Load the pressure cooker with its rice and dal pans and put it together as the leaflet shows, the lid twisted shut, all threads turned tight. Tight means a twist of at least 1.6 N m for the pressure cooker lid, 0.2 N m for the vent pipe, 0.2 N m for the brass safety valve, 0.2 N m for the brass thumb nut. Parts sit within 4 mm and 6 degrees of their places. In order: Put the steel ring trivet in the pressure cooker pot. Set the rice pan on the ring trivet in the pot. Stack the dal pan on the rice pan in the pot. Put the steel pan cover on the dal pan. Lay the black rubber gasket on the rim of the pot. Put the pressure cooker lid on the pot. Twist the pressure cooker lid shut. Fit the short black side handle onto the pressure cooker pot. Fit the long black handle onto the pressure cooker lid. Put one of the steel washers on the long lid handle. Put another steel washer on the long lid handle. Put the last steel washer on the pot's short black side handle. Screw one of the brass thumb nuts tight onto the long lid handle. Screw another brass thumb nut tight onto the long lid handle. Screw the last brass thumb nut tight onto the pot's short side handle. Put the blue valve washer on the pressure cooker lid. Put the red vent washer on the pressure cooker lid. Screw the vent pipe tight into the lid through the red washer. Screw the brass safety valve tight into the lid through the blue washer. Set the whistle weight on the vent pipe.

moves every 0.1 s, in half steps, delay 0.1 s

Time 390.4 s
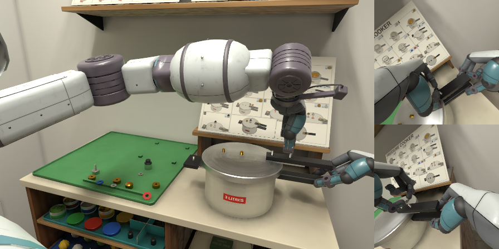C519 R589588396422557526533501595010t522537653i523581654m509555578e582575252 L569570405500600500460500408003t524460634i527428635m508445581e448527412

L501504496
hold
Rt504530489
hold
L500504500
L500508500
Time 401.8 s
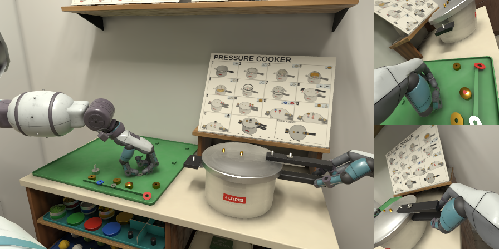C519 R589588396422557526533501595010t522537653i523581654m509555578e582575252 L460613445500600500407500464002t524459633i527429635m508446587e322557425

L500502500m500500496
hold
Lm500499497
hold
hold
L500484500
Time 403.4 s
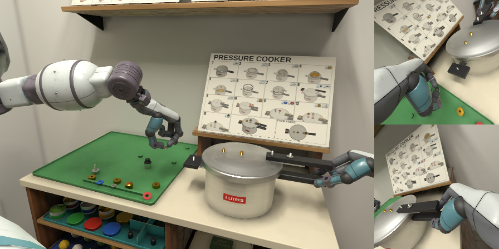C519 R589588396422557526533501595010t522537653i523581654m509555578e582575252 L487580436500600499427499432002t524459633i527429636m508445581e355542436

L593440469502470501500e631456510
L593450469502472499500e623456502
Re500500500 L591466469502478499500
L585480471502484499500
L582494472501488502500e603486489
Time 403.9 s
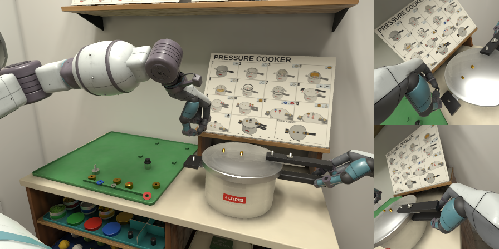C519 R589588396422557526533501595010t522537653i523581654m509555578e582575252 L511569428500600499444499417002t524459633i527429636m508445581e386533437

L582494474502490499500e593480485
Re500500500 L580500472502490499500e588484483
L576504474502492499500e587490479
Re498492499 L578498475502492499500e583488476
L576508474502492499500e581500476
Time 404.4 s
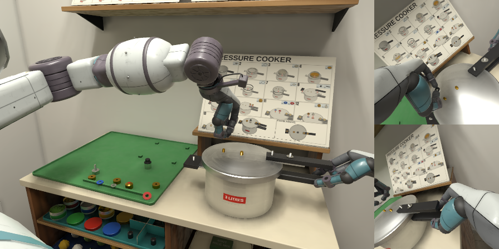C519 R589588396422557526533501595010t522537653i523581654m509555578e582574252 L532568422499600499451499413002t524459633i527429636m508445581e409529432

L576508474502492499500e582498472
L578498475501492498500
L576500475499492498500
L570506475500492500500
L561504480502494499500
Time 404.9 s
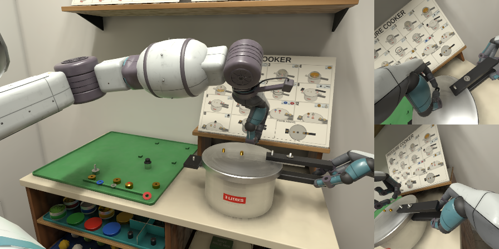C519 R589588396422557526533501595010t522537653i523581654m509555578e582575252 L551569415499600499458499409002t524459633i527429636m508445581e430529423

L538502488e534496481
L514500496501498498500e511496493
Le498498501
hold
hold
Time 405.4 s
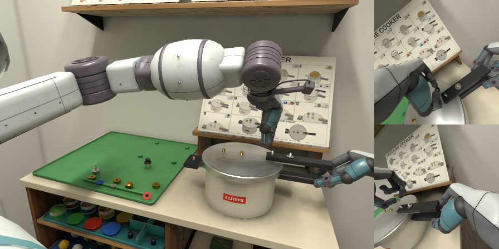C519 R589588396422557526533501595010t522537653i523581654m509555578e582575252 L556569414500600500460500408002t524459633i527429636m508445581e435528421

hold
L507506480
L513512463t501496498m500500499
L510512468
L505504488
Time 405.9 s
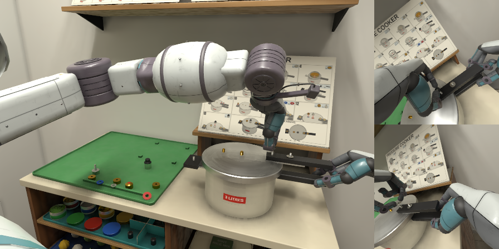C519 R589588396422557526533501595010t522537653i523581654m509555578e582575252 L558571409500600500460500408002t524459633i527429636m509445581e437529420

hold
hold
hold
L500504500
L498508501
L498512501
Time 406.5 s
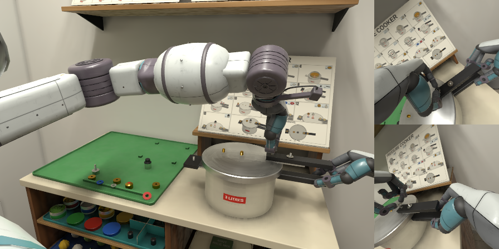C519 R589588396422557526533501595010t522537653i523581654m509555578e582575252 L558571408500600500460500408002t524459633i527429636m509445581e438530419

L500510500
L500498500
hold
hold
hold
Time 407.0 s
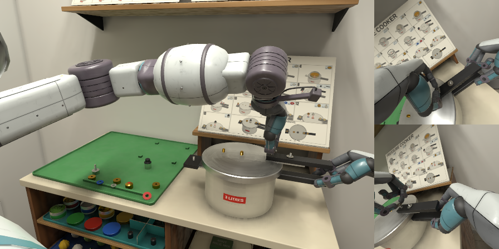C519 R589588396422557526533501595010t522537653i523581654m509555578e582575252 L558572409500600500460500408002t524459633i527429636m509445581e438530420

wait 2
L502500501
L503502503
L499502502
L496502499
L495500497
L498500494
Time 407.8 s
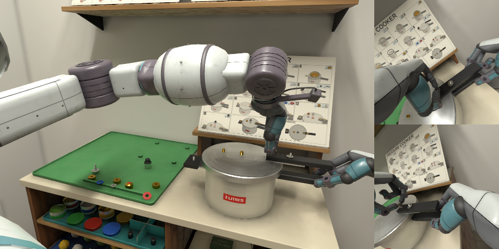C519 R589588396422557526533501595010t522537653i523581654m509555578e582575252 L558572409500600500460500408002t524459633i527429636m509445581e437530420

L501500496
L505500497
L506500498
L504500501
L501502504
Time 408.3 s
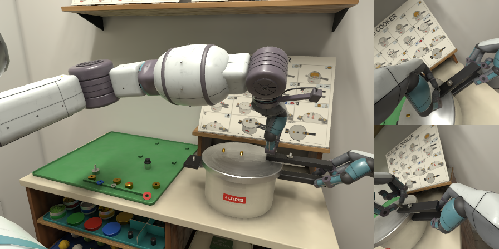C519 R589588396422557526533501595010t522537653i523581654m509555578e582575252 L558572408500600500460500408002t524459633i527428636m509445581e438530419

L500502506
L497500503
hold
L498500499
L499500498
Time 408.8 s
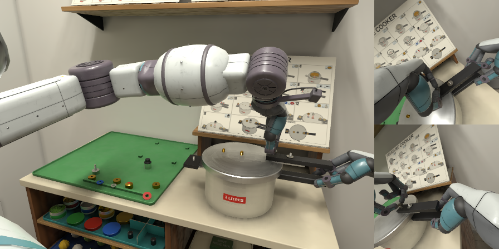C519 R589588396422557526533501595010t522537653i523581654m509555578e582575252 L558572409500600500460500408002t525459633i527428636m509445581e438531420

hold
hold
L500502500
L500506500
L500510500
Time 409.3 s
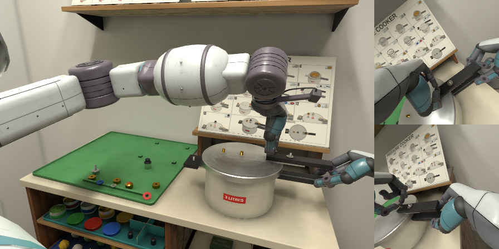C519 R589588396422557526533501595010t522537653i523581654m509555578e582575252 L558572409500600500460500408002t525459633i527428636m509445581e438531420

L500500500
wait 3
L500500500
hold
hold
L501500502
L503502505
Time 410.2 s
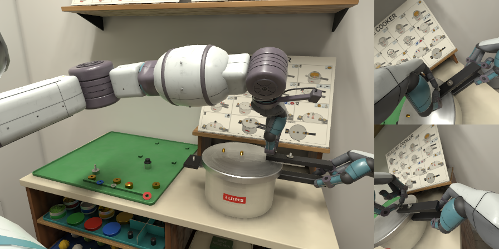C519 R589588396422557526533501595010t522537653i523581654m509555578e582575252 L558572409500600500460500408002t524459633i527428636m509445581e438531420

L502502506
L497504503
L494504502
L494502500
L497502495
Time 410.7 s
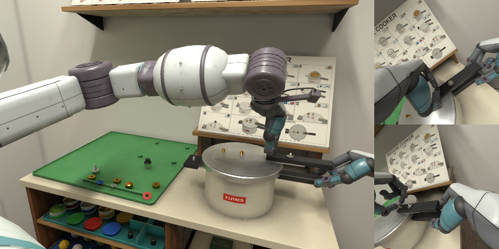C519 R589588396422557526533501595010t522537653i523581654m509555578e582575252 L557572409500600500460500408002t525459633i527429636m509445581e437531420

L500500492
L502500493
L504500493
L507500494
L507500496t500498500i500505498
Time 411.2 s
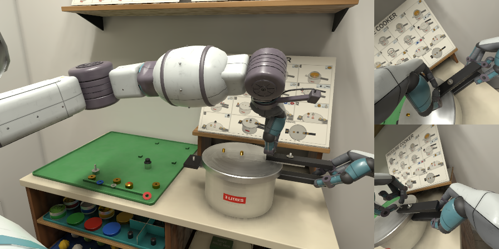C519 R589588396422557526533501595010t522537653i523581654m509555578e582575252 L557573408500600500460500408001t525457632i527428636m509445581e438531420

L508500500
L507500504
L503500505
L500500506
L497500505
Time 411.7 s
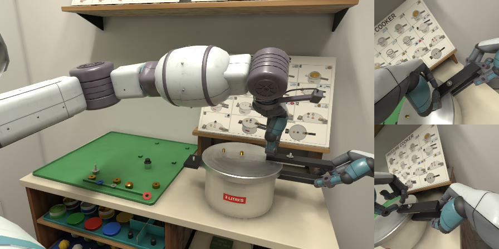C519 R589588396422557526533501595010t522537653i523581654m509555578e582575252 L558572409500600500460500408002t523459634i527429636m509445581e438531419

L496502501
L498502499
Lm500500501
L499498498
hold
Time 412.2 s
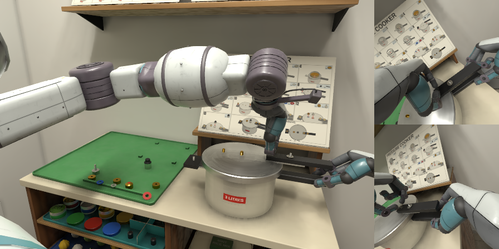C519 R589588396422557526533501595010t522537653i523581654m509555578e582575252 L558573409500600500460500408002t524459634i527429636m509445581e438532420

Lm500500501
hold
L500502500
L500504500
L500508500
L500508500
L500510500
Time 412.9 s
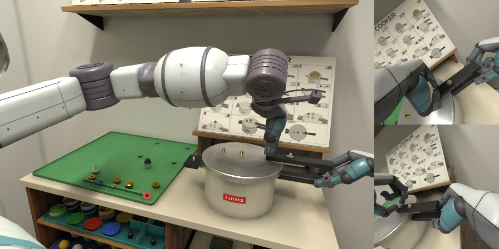C519 R589588396422557526533501595010t522537653i523581654m509555578e582575252 L558574408500600500460500408002t524459634i527429636m509445582e438532420

L500508500
L500508500
hold
Lt501496498
Lm500500499
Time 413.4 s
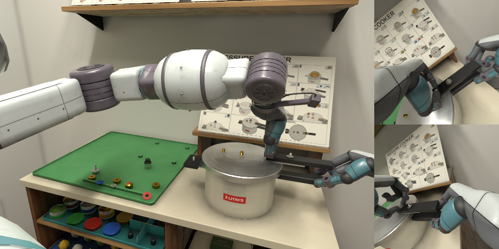C519 R589588396422557526533501595010t522537653i523581654m509555578e582575252 L558575409500600500460500408002t524459634i527429636m509445582e438533420

hold
L500500500
hold
hold
hold
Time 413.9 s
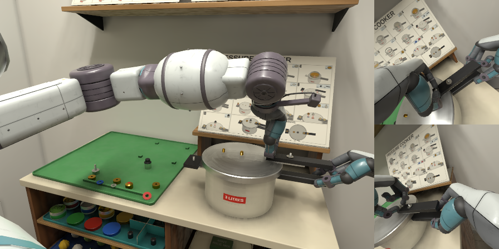C519 R589588396422557526533501595010t522537653i523581654m509555578e582575252 L558575409500600500460500408002t524459634i527429636m509445581e438533420

Li501503498
Lt500499499i500501499
Lt500501500i500499500
hold
Lt500501500i500499500
Lt500502500i500498500
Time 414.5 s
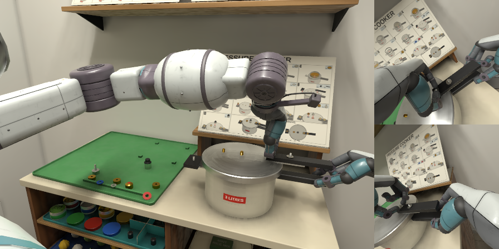C519 R589588396422557526533501595010t522537653i523581654m509555578e582575252 L558575409500600500460500408003t524460634i527429636m509445581e438533420

Lt500503500i499496500
Lt500506500i499492500m500501503
Lt500504500i499493500m500501507
Lt500501500i499494500m500500508
Lt500499500i500498500m500500507
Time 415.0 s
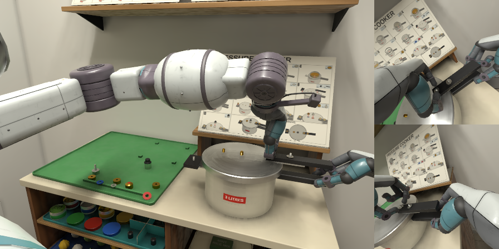C519 R589588396422557526533501595010t522537653i523581654m509555578e582575252 L558575409500600500460500408012t524465633i526420635m509446586e438533420

L500502500
L498500501t500499500i500501500m500500503
L488480501
L472458503500502500500
L438460508500504500500
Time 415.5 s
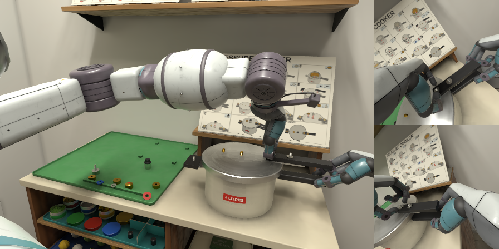C519 R589588396422557526533501595010t522537653i523581654m509555578e582575252 L556572409500600500460500408011t524464633i526420635m509446593e436531421

L402482514500506500500e411494545
L383496519498508501500e391498550
L380498518499508502500e390500544
L382498517499508502500e390504538
L384498516499508502500e388506532
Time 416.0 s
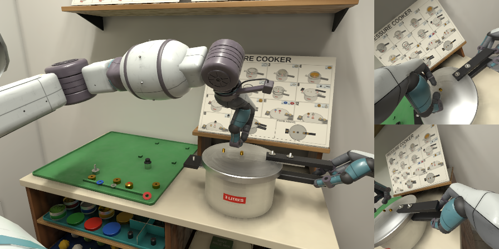C519 R589588396422557526533501595010t522537653i523581654m509555578e582575252 L531568412501600501454501411011t524464633i526420635m509446593e409531432

L382504517499508502500e382516530
L382502517499508502500e381510521
L384518516499510502500e378518516
L386524516499512502500
L390544515497514503500
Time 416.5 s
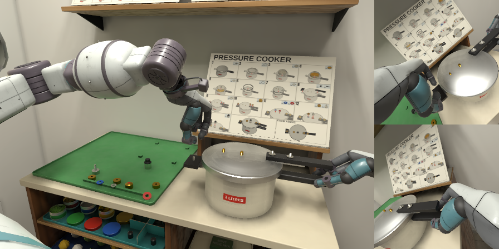C519 R589588396422557526533501595010t522537653i523581654m509555578e582574252 L504569416501600501448501415011t524464633i526420635m509446593e384534437

L395550516498514501500
L398560515498516501500e369542490
L400560514498516501500e366532480
L400560514499516502500
L400558514498516501500
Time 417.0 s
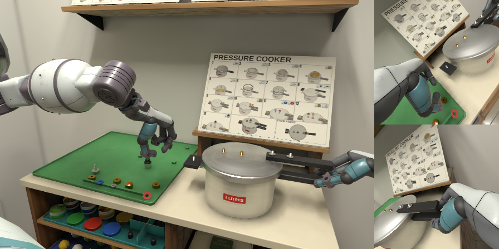C519 R589588396422557526533501594010t522537653i523581654m509555578e582575252 L476583419500600501437501422011t524464633i526420635m509446593e351544435

L402564512498516501500
L406560513498514501500
L414558513498512501500
L422556511498510501500
L434550509
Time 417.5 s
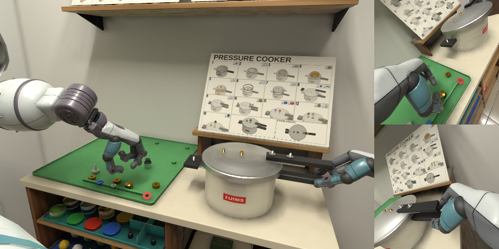C519 R589588396422557526533501594010t522537653i523581654m509555578e582575252 L450599423500600500427500432011t524464633i526420635m509446593e314553420

L448544508500504500500
L471528506
L488510501
hold
hold
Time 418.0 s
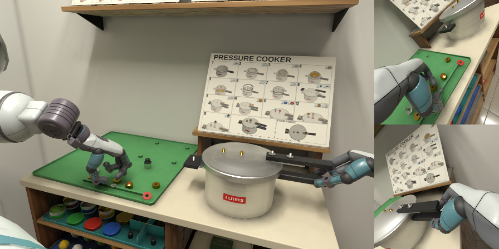C519 R589588396422557526533501595010t522537653i523581654m509555578e582575252 L441607424500600500425500434011t524464633i526420635m509446593e305555414

hold
L508518498498500501500e506498507
L513532494
L512526497
L504510499
hold
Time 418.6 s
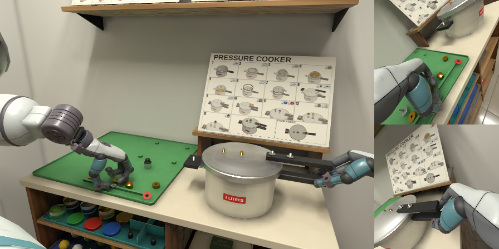C519 R589588396422557526533501595010t522537653i523581654m509555578e582575252 L443611423499600499425499434011t524464633i526420635m509446593e307555416

hold
Li500502500
Lt500496500i501505500
Li501505500
Li501505500
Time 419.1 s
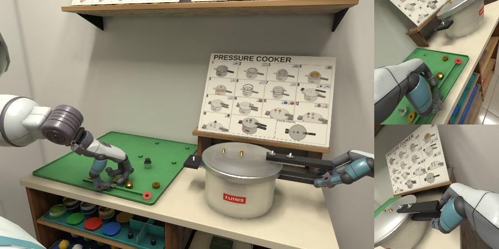C519 R589588396422557526533501595010t522537653i523581654m509555578e582575252 L442611423500600500425499434006t524461634i527424636m509446593e307555416

Lt500497500i500505500
Li500505500
Lt500497500i500501500
Lt500500499i500502499
Lt501498498i501504498m500500498
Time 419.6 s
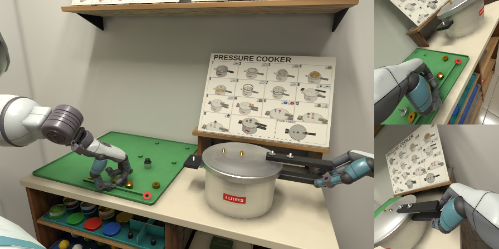C519 R589588396422557526533501595010t522537653i523581654m509555578e582575252 L442611423500600500425499434002t524459634i527427636m509446593e307555416

Lm500501496
L500498500t501497499i501505498
L499484498m500500496
L502468499m500500496
L513446503500496500500m500500496
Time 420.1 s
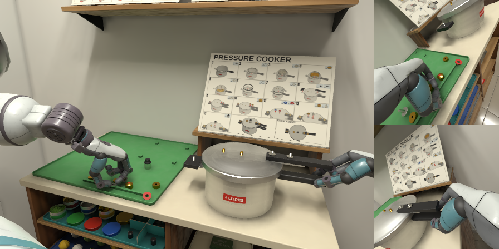C519 R589588396422557526533501595010t522537653i523581654m509555578e582575252 L442608423500600499425499434002t525459634i527428636m509446587e307554416

L531432506500490500500i501503498m500500496
L560434509500484500500t499497499m500499498e575480548
L588446512500482500500i500503499m500499500e610480562
L603454512501480502500t500497499e629478565
L605456513501478502500m500500501
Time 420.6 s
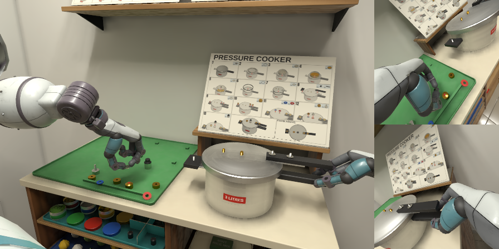C519 R589588396422557526533501595010t522537653i523581654m509555578e582575252 L459593426500600499434499425002t524459634i527428636m509445584e328550428

L605456513502478501500
L605460513502480499500i501503498
L603466514502480499500e628478528
L599474513502480499500t501496498i501504498m500500499e619476520
L592484511502482499500m500500498e611480512
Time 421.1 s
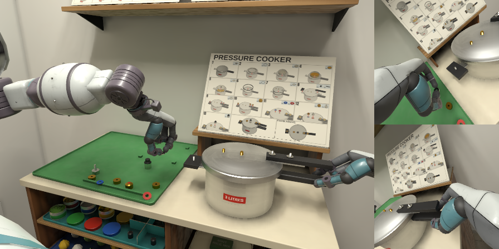C519 R589588396422557526533501595010t522537653i523581654m509555578e582575252 L483584429500600498448499414002t524459634i527429636m509446584e355546436

L586494510502484499500
L575502509502488499500m500499498
L562504508502490499500t500496498
L535502505
L513502501502498499500
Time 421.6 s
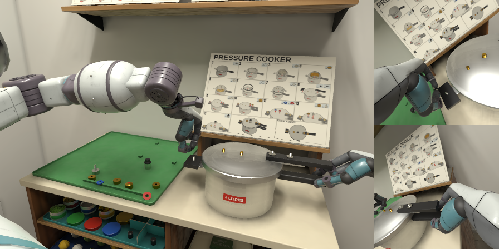C519 R589588396422557526533501595010t522537653i523581654m509555578e582575252 L503583432500600499459499409003t525459634i527429636m509445582e380543438

Lt500497499i500502499m500501501
L498500501m500501502
Lm500501503
hold
L501500498
L505502486
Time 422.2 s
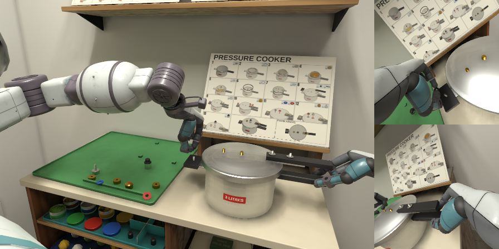C519 R589588396422557526533501595010t522537653i523581654m509555578e582575252 L503583432500600499459499409002t525459634i527428636m509446584e382543438

L508506475
L510510475
L507512480
L505508488
Le502492499
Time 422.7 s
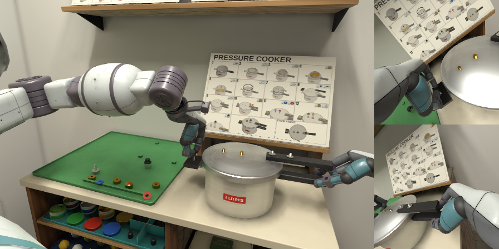C519 R589588396422557526533501595010t522537653i523581654m509555578e582575252 L505585427500600499459499409002t525459634i527428636m509446585e385545438

L500500500
hold
hold
L500504500
L500508500
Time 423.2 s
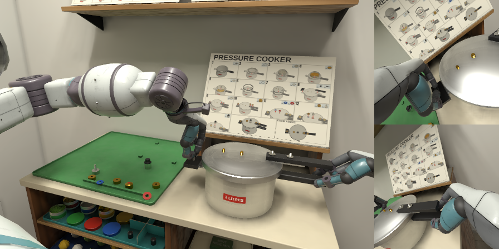C519 R589588396422557526533501595010t522537653i523581654m509555578e582575252 L505585426500600499459499409002t525459634i527428636m509446585e385543438

L500512500
L500512500i501503499m500500501
L500498500
hold
L500492500
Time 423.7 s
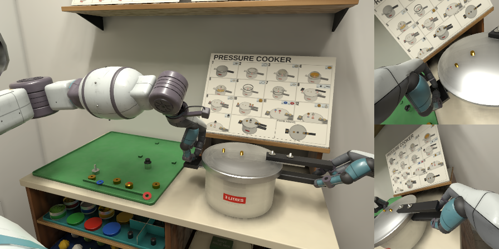C519 R589588396422557526533501595010t522537653i523581654m509555578e582575252 L505587426500600499459499409001t524459634i527429636m509446585e385545438

hold
hold
hold
L501502502
L501502504
L499504504
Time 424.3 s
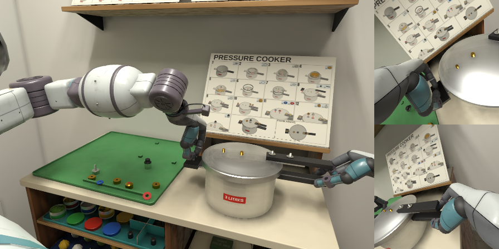C519 R589588396422557526533501595010t522537653i523581654m509555578e582575252 L505586426500600499459499409001t524459634i528429636m509446585e385544438

L497504503
L496504499
L497502497t500496498i500503498m500500499
L501502496
L503500497m500499498
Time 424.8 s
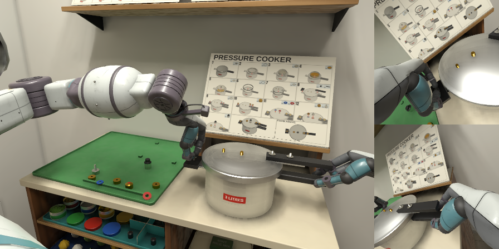C519 R589588396422557526533501595010t522537653i523581654m509555578e582575252 L505586426500600499459499409001t525459634i528429636m509446585e384544438

L504500501m500500499
L505500503t500497499
L503500503m500500501
L499500504i500503499
L499500502
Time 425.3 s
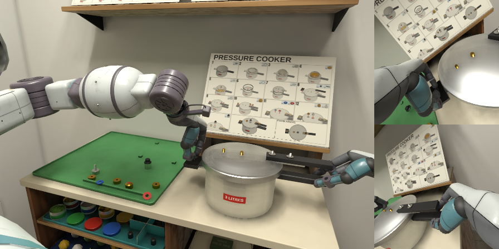C519 R589588396422557526533501595010t522537653i523581654m509555578e582575252 L505586426500600499459499409002t524460634i527429636m509445584e385545438

L498500501
hold
hold
L500502500
L500506500
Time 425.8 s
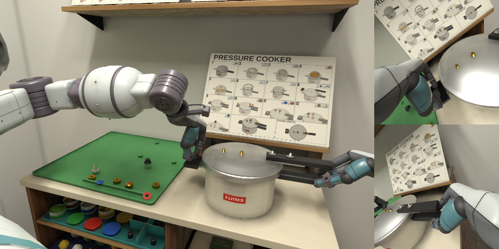C519 R589588396422557526533501595010t522537653i523581654m509555578e582575252 L505586426500600499459499409002t525460634i527430636m509445585e385545438

L500510500
L500510500
L500510500
L500510500
L500508500
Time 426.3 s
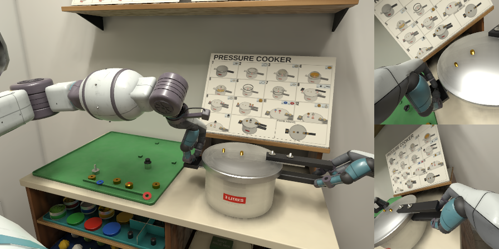C519 R589588396422557526533501595010t522537653i523581654m509555578e582575252 L505588426500600499459499409002t525460634i527429636m509445585e385546438

L500500500
hold
hold
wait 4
Lt500498499i500501499
Lt500501500i500499500
